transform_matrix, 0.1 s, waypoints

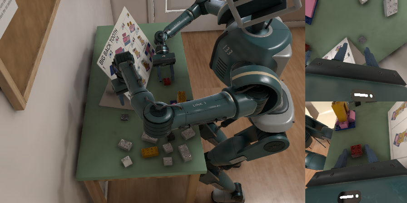R 345 -125 743, -23 83 -51, 97 26 -1, 51. L 482 102 831, 1 0 -100, 83 56 1, 51. Base. Camera 268 843 1694, 10 -65 -76, -99 -12 -3
right matrix: -0.125 0.966 -0.228 0.345 0.494 0.260 0.829 -0.125 0.860 -0.009 -0.510 0.743; gripper: 0.051
left matrix: -0.563 0.826 0.006 0.482 0.826 0.563 0.003 0.102 -0.001 0.006 -1.000 0.831; gripper: 0.051
base: 0.000 0.000 0.000

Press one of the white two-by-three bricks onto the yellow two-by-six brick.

right matrix: -0.133 0.966 -0.223 0.346 0.493 0.260 0.830 -0.125 0.860 0.000 -0.511 0.762
left matrix: -0.563 0.826 0.006 0.482 0.826 0.563 0.002 0.102 -0.001 0.006 -1.000 0.831
